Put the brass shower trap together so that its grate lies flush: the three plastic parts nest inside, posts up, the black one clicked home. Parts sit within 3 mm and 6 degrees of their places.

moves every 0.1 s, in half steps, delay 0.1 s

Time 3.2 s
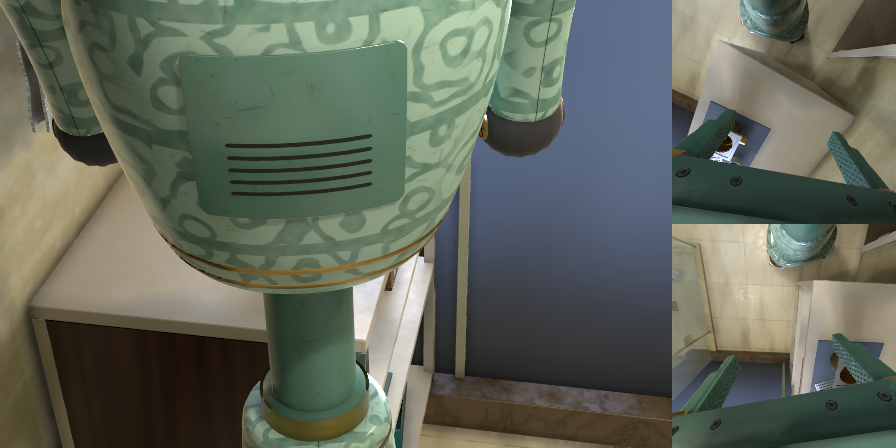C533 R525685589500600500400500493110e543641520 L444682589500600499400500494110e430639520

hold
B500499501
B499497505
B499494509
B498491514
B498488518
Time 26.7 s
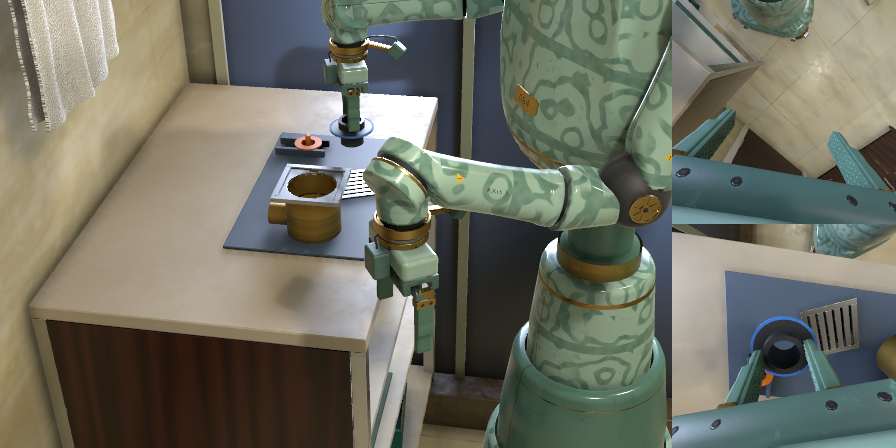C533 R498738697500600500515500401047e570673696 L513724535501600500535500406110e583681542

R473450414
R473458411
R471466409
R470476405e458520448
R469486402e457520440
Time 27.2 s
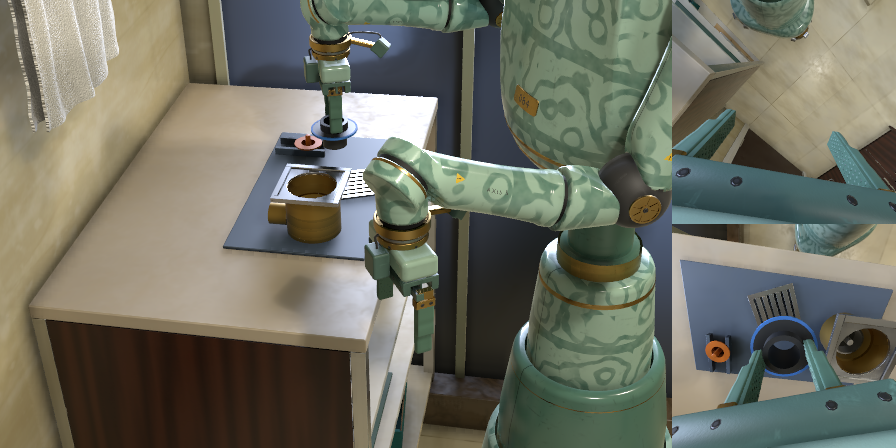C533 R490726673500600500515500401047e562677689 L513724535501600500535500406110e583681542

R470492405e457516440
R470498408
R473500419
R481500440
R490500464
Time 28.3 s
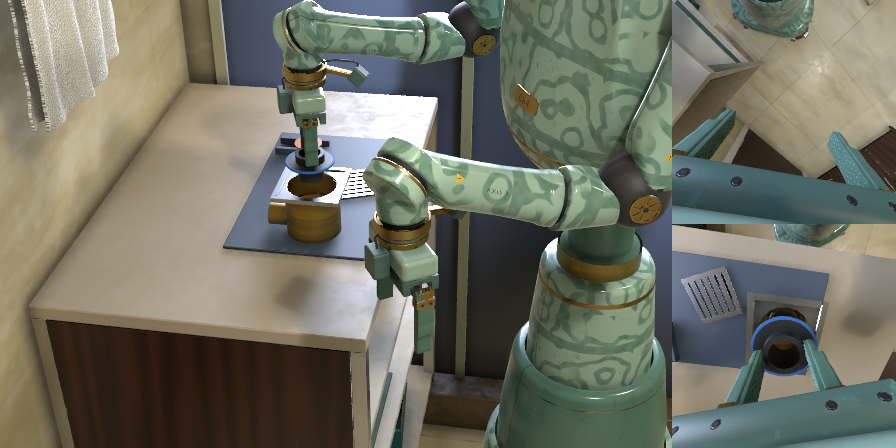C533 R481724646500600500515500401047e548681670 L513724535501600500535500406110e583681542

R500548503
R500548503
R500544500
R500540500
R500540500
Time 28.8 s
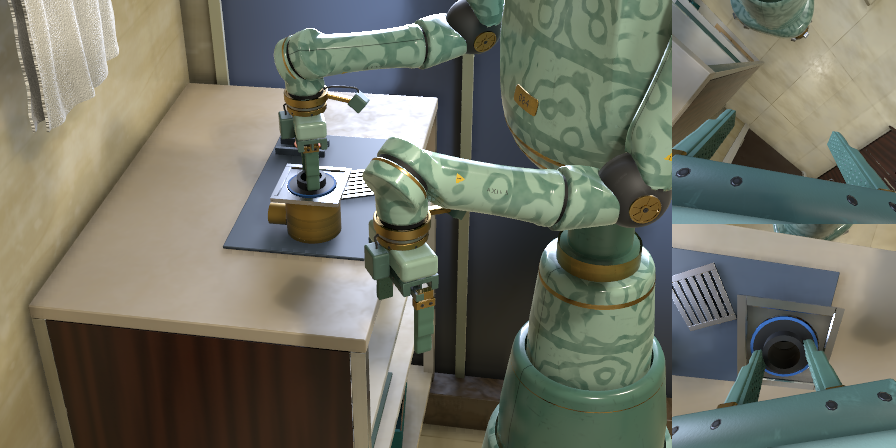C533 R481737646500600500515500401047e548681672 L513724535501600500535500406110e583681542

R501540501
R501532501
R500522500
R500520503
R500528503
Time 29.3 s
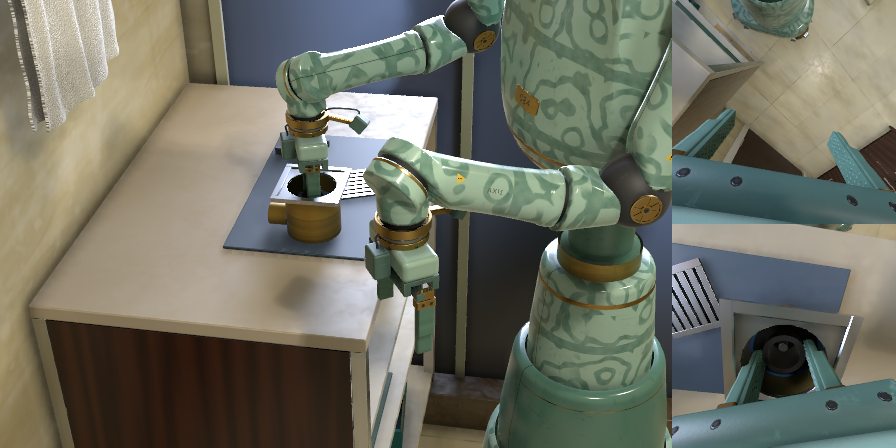C533 R481745646500600500515500401047e547681672 L513724535501600501535500406110e583681542

hold
R500524503
R500510503
R500496503
R500494503
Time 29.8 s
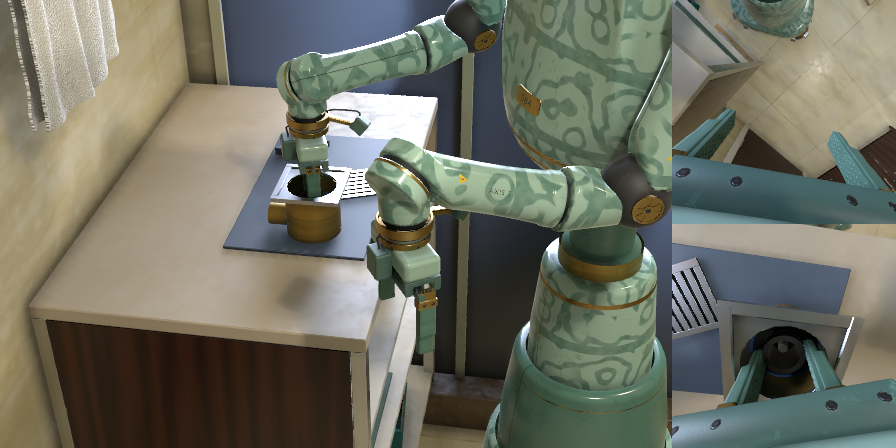C533 R481746646499600500515500401047e547681672 L513724535501600500535500406110e583681542

hold
hold
hold
R500500500
hold
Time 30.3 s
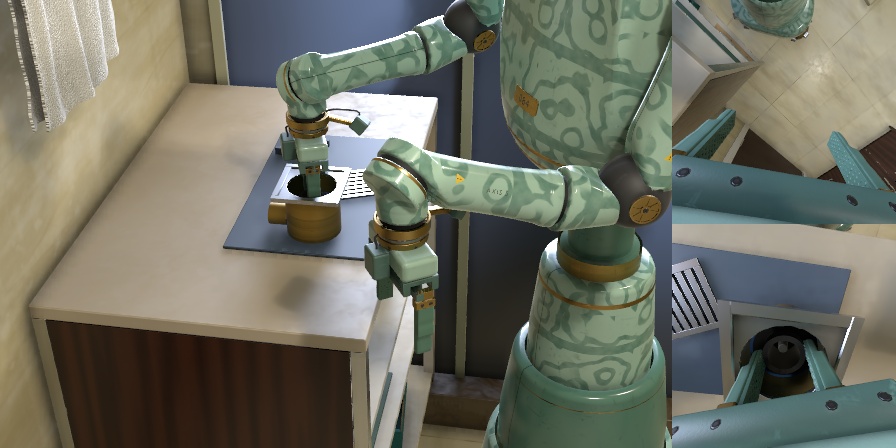C533 R481746646500600500515500401047e548681673 L513724535501600500535500406110e583681542

hold
hold
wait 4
R500500500500500500510
R500500500500500500503
hold
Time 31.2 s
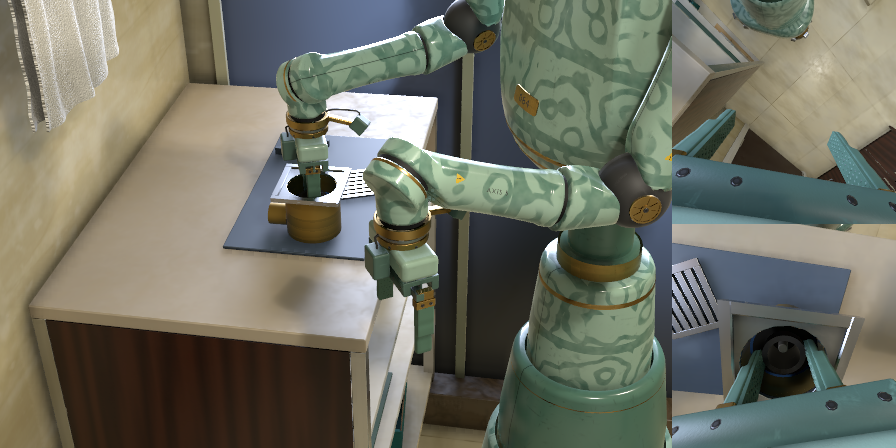C533 R481746646500600500515500401049e548681672 L513724535501600500535500406110e583681542

R500486500
R501466501
R500454506
R501454511
R497464533
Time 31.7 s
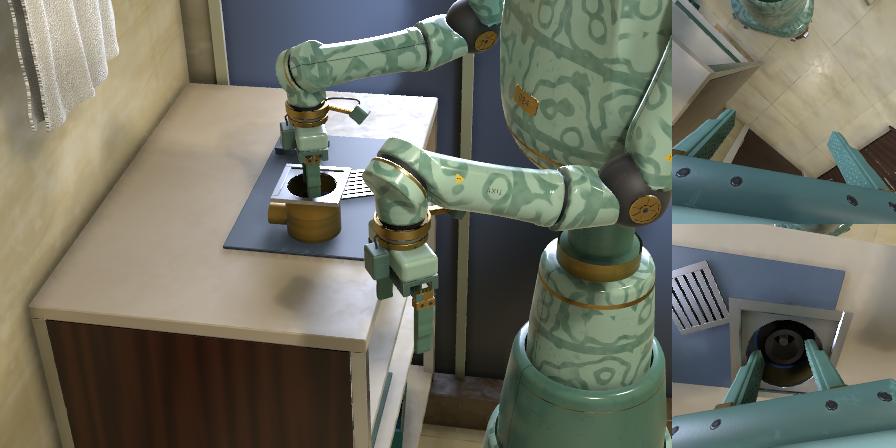C533 R481739646500600500515500401050e549681673 L513724535501600500535500406110e583681542

R496478561
R496488582
R495494595
R495498598
R495498598
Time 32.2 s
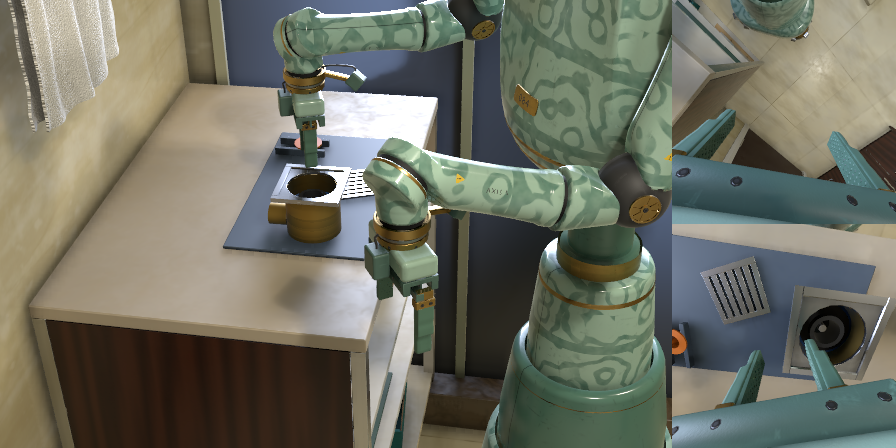C533 R480734661500600500515500401050e550678682 L513724535501600500535500406110e583681542

R495502598
R495508598
R495516598
R495524595
R496532591
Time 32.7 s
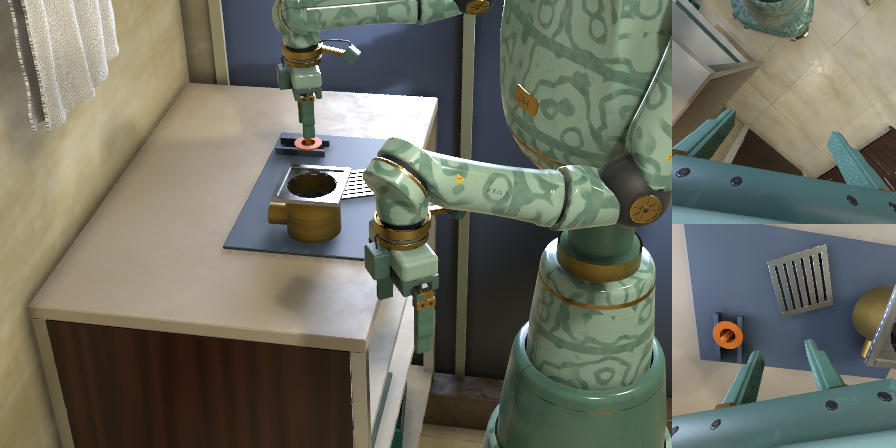C533 R478736691500600499515499401050e550672695 L513724535501600500535500406110e583681542

R496538585501502501500
R497536570
R498528550
R499516528
R499506510
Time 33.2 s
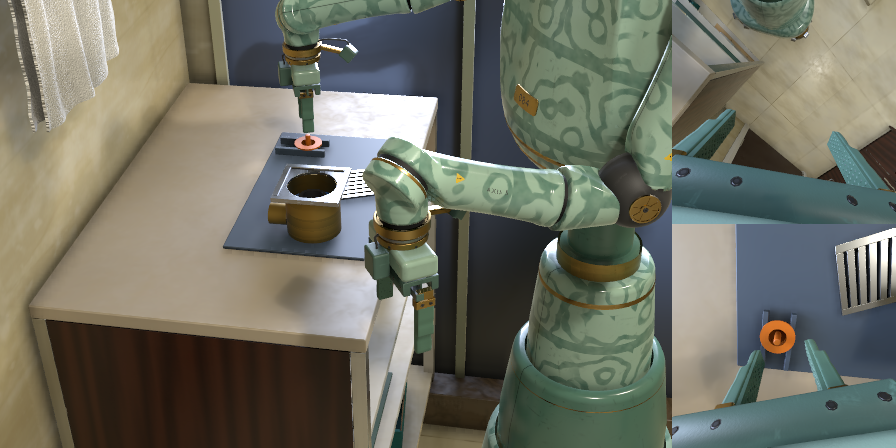C533 R477746712500600499515499401050e545668699 L513724536501600500535500406110e583681542

hold
hold
hold
hold
R500512500500500500481
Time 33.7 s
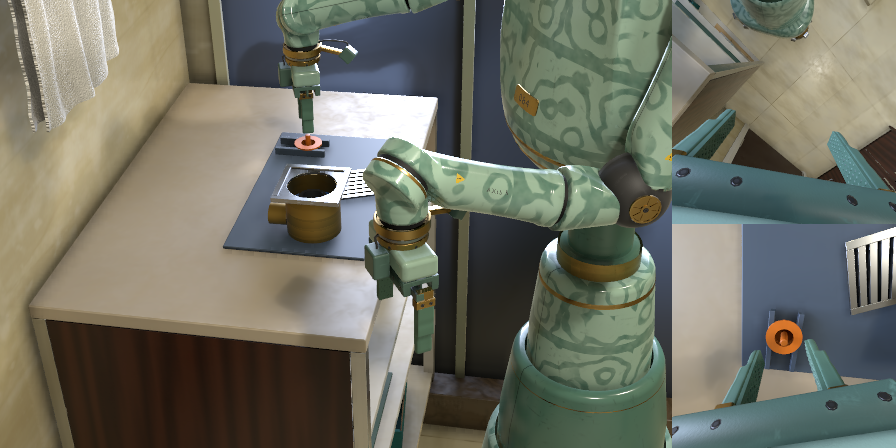C533 R477747713500600500515500401050e544668700 L513724535501600500535500406110e583681542

R503524500
R503528500
R501526501
R501522501
R500516500
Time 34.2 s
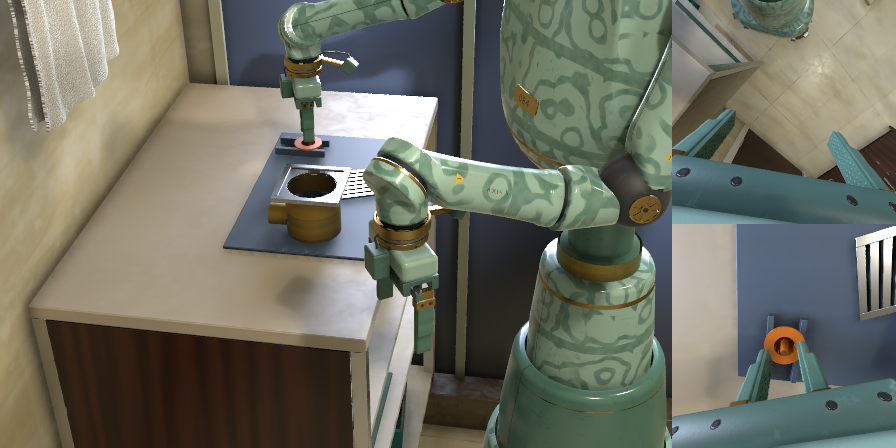C533 R478753713500600500515499401031e542669698 L513724535501600500535500406110e583681542

R501508499
hold
R500500500
R500500500
R500500500501500501476
hold
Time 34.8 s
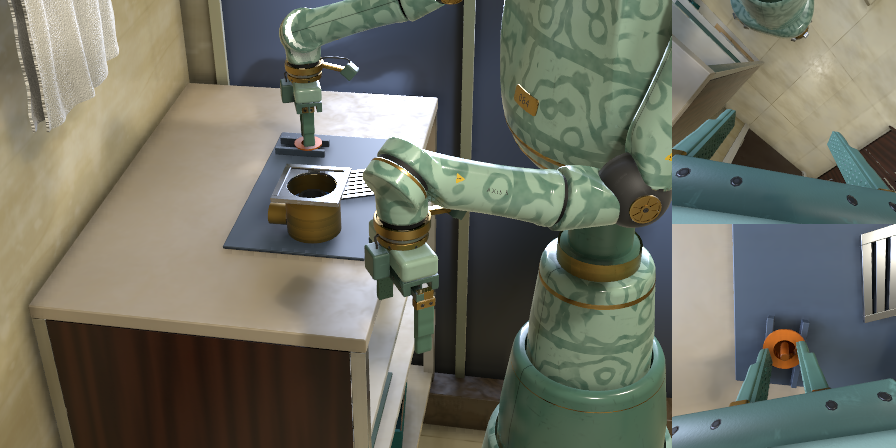C533 R478755713500600500515500401031e541669697 L513724535501600500535500406110e583681542

hold
hold
R500496500
R501480493500500500497
R502460483
R503442455
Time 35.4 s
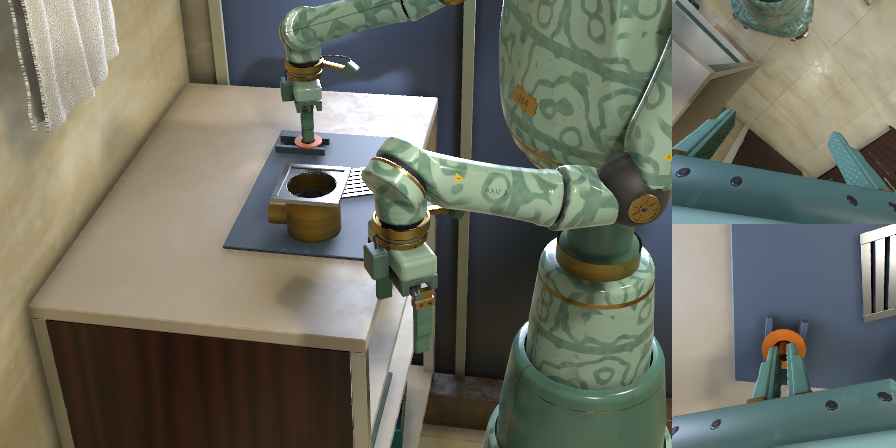C533 R478753712500600501514501401009e542669697 L512724536501600500535500406110e583681542

R503430428497500500500e532512494
R502424411e528514487
R501422412496498499500
R502432408
R505444405
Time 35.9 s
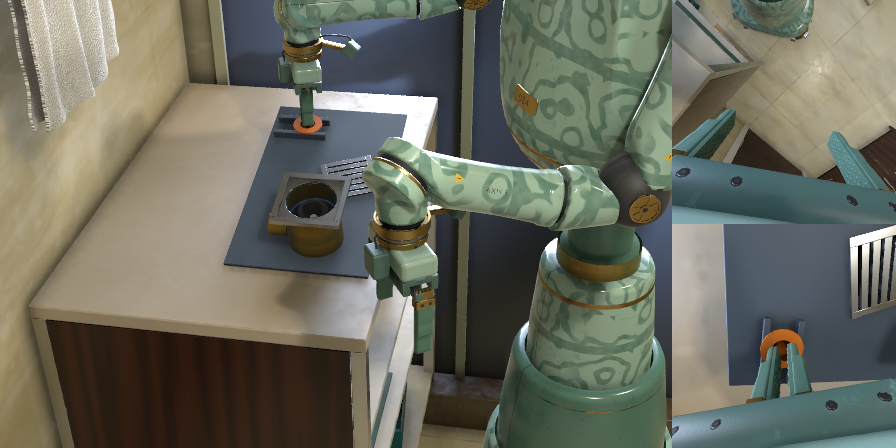C533 R479735695500600503515503401010e550672696 L512724536501600500535500406110e583681542

R504466394
R504486385
R505496381e494526444
R507496382
R504496382
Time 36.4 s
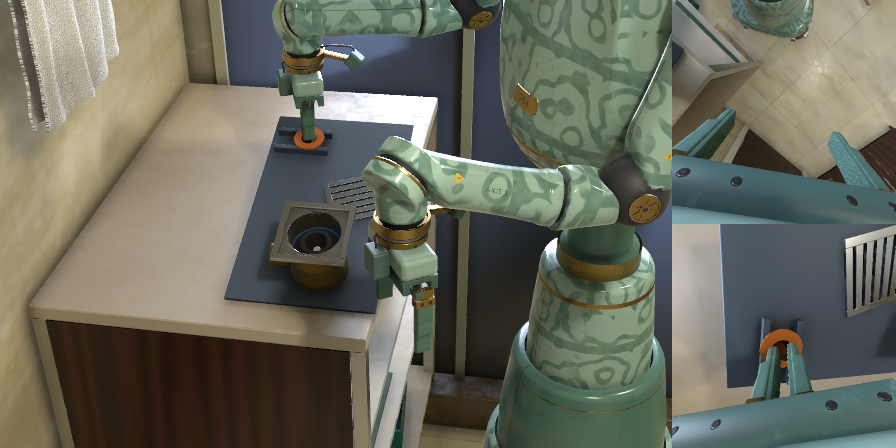C533 R480729669500600504514503401010e550677687 L512724536501600500535500406110e583681542

R503496387
R504496406
R505496426
R502496459
hold
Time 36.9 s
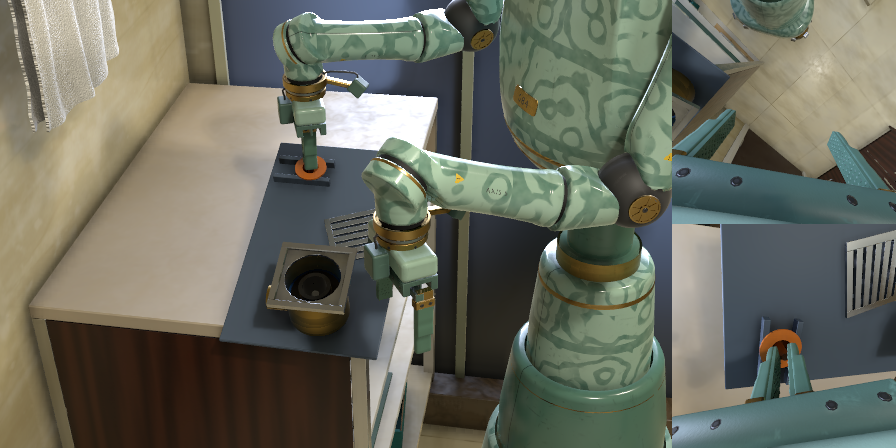C533 R481729646500600502515502401011e548681674 L512724535501600500535500406110e583681542

hold
hold
hold
R501494501
R500496506497500500500
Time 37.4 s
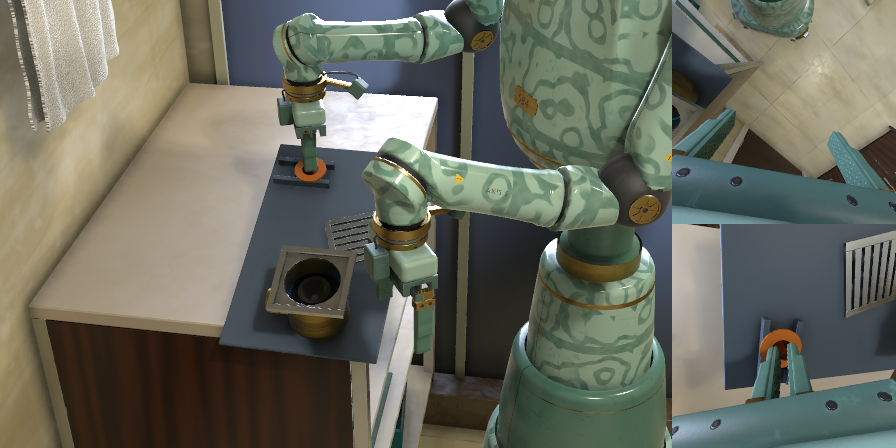C533 R481729646500600501515501401010e547681673 L512724535501600500535500406110e583681542

R501496511
R501496517496500502500
R498494526
R498494536497500503500
R496496540496500502500
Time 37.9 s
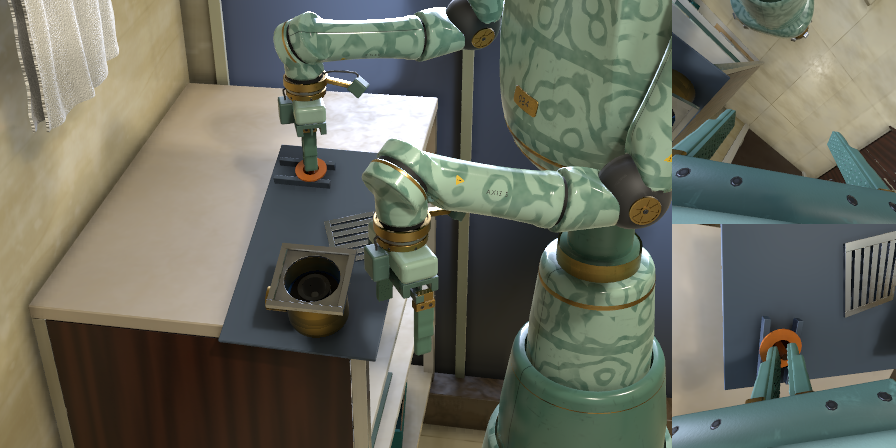C533 R481730648500600498515498401010e548680675 L513724535501600501535500406110e583681542

R498496541496500502500
R498496544496500502500
R498498547494500503500
R497504551494500503500
R496508553494500503500
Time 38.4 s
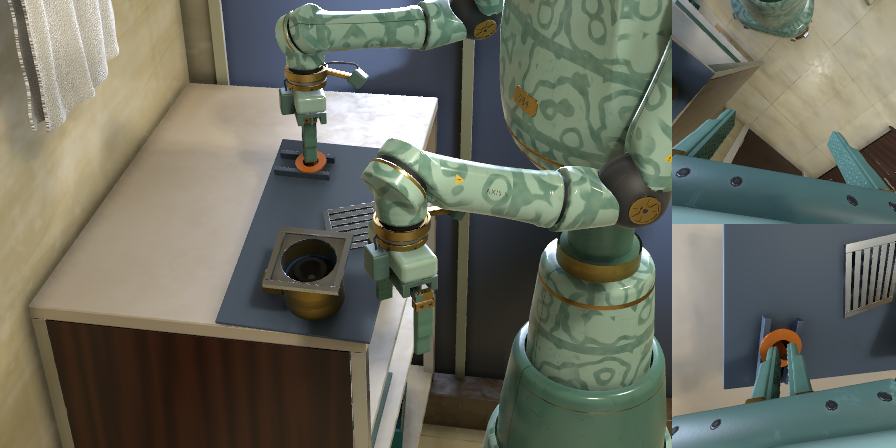C533 R480732658499600493515493401010e550679681 L512724535501600501535500406110e583681542

R500514548493500502500
R498512552494500503500
R497512554493500502500
R497512557493502502500
R496514558493502502500
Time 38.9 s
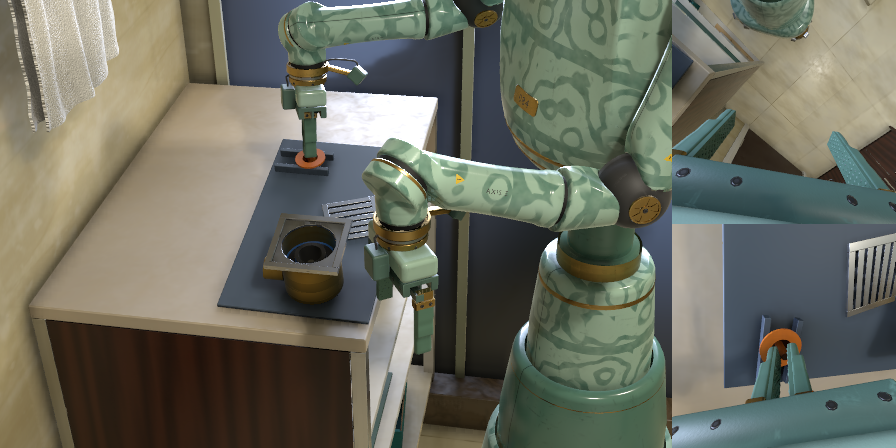C533 R480738670498599486515487402010e552676688 L513724535501600501535500406110e583681542

R497514557492500503500
R499512558494500503500
R497512560494502503500
R497514557493502502500
R496512558493500502500
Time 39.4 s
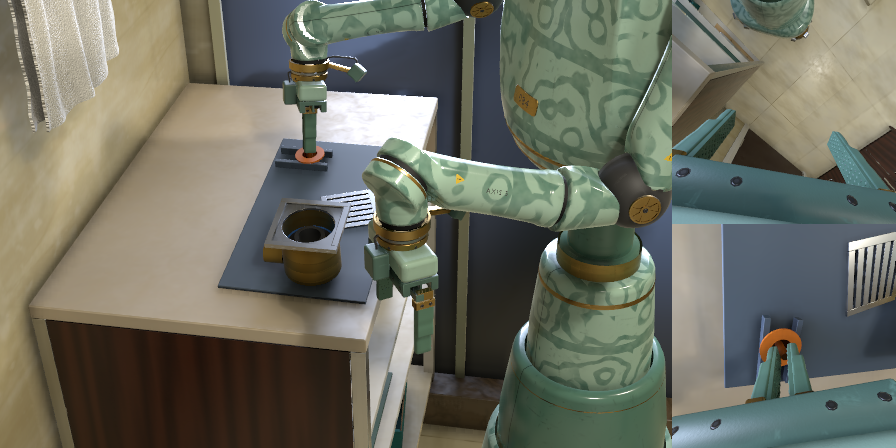C533 R479744684496598479515480403010e552674693 L513724535501600500535500406110e583681542

R497512557494500503500
R499510555494502503500
R498510552494502503500
R497508551496500502500
R497508548496500502500
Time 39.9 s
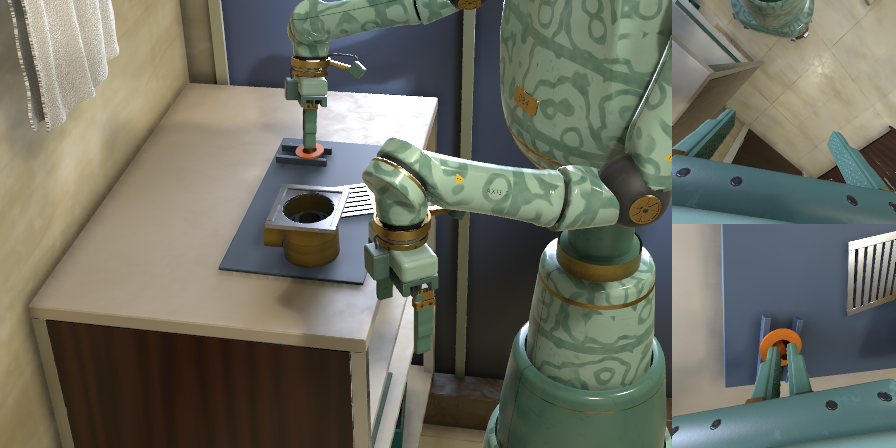C533 R479749697494596473516474405010e548672696 L513724535501600500535500406110e583681542

R497506548496502502500
R497504543496502502500
R499504540
R499502537497500500500
R499500531
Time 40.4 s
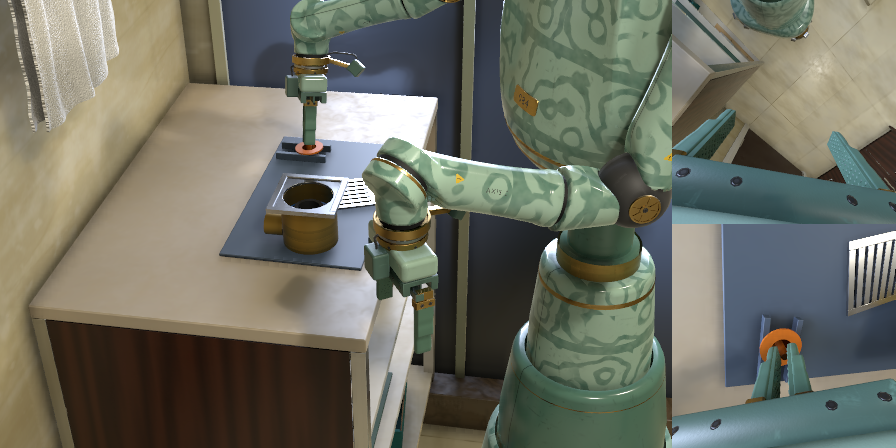C533 R478753707494595470516471406010e542669698 L512724535501600500535500406110e583681542

R497498527499502501500
R500498524499502501500
R503500521
R502500518
hold
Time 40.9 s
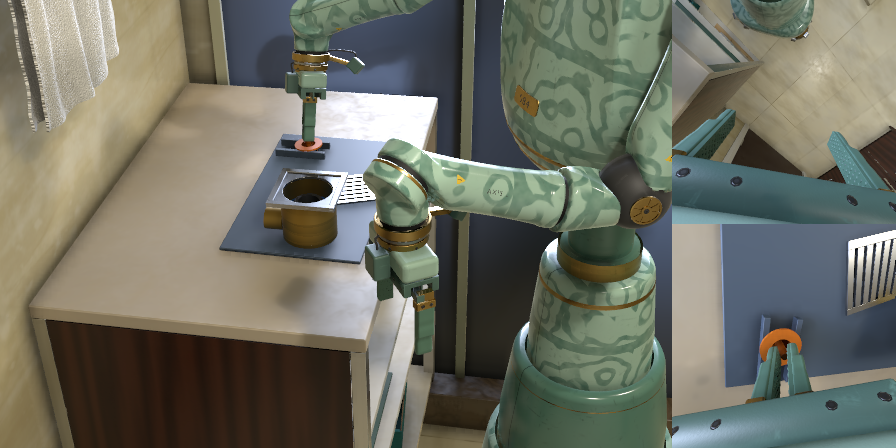C533 R478754711493594468516469406010e537666698 L513724535501600501535500406110e583681542

R501500514
hold
hold
R502500510510500498518
R502500504517500496500
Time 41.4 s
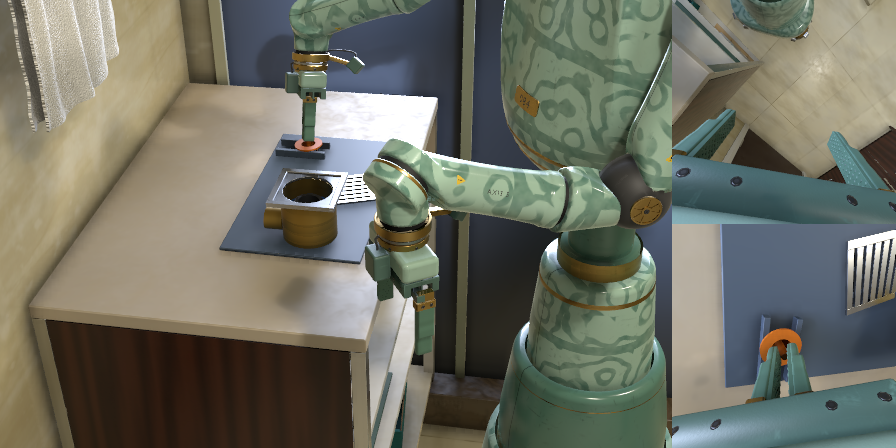C533 R478754711493595468516470406010e536666698 L513724535501600501535500406110e583681542

R503500500521500495500
R501502493524500495500
R501502493524500495500
R501502496524500495500
R501504499522500496500
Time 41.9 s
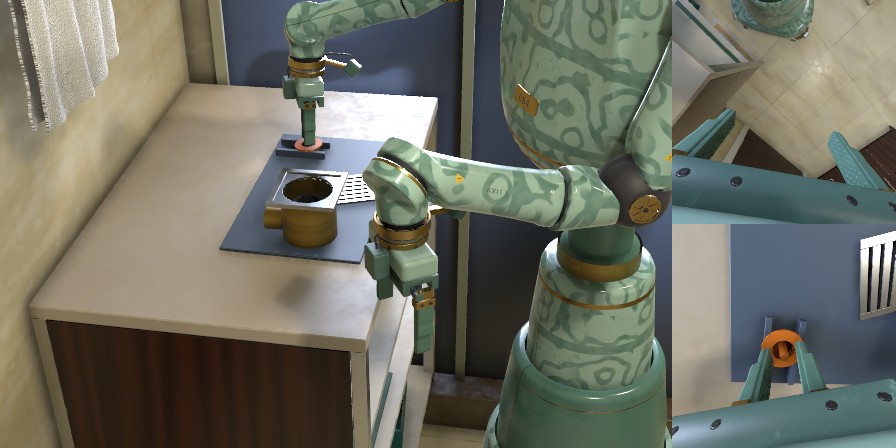C533 R478754711497599487515487402028e541668698 L513724536501600500535500406110e583681542

R501504501517500496500
R501502501510500498500
hold
hold
hold
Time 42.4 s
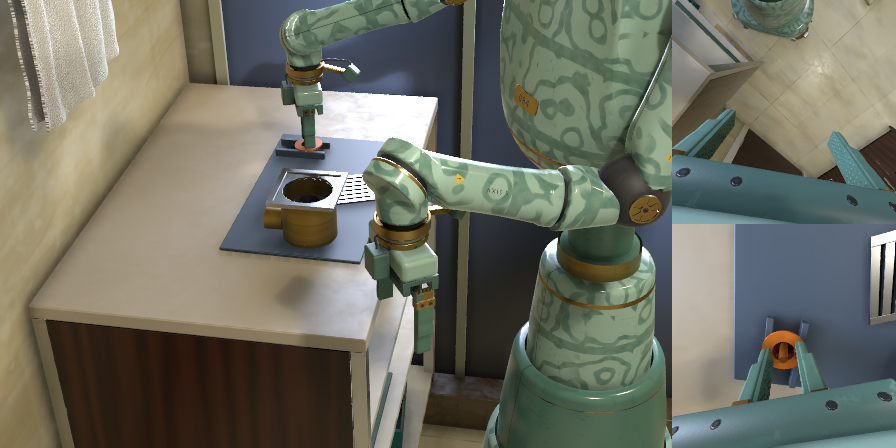C533 R478755711500600500515500401028e542669697 L513724535501600500535500406110e583681542

R500500500500500500479
hold
hold
hold
R500498497500502500500
R501498499500514500497
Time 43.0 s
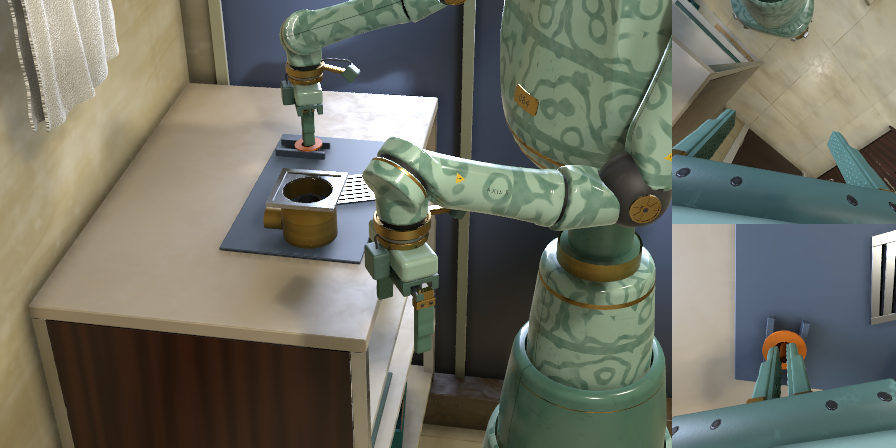C533 R478755711500600500515500401009e542669697 L513724536501600500535500406110e583681542

R501498499500526500500e501508487
R501498499500532500500
R500496497500532500500
R501496499500530500500
R499496499499526501500
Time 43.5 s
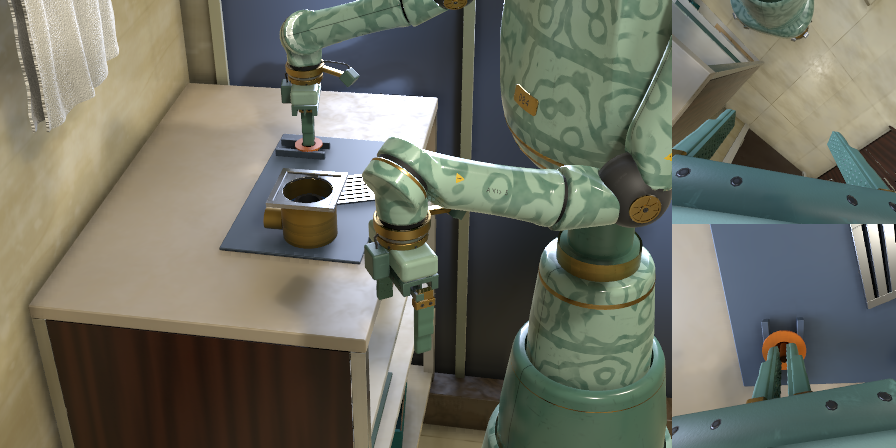C533 R478755711500600500493500400009e542671695 L513724536501600500535500406110e583681542

R500492500500516500500
R501490499
R501500499500500500500
hold
hold
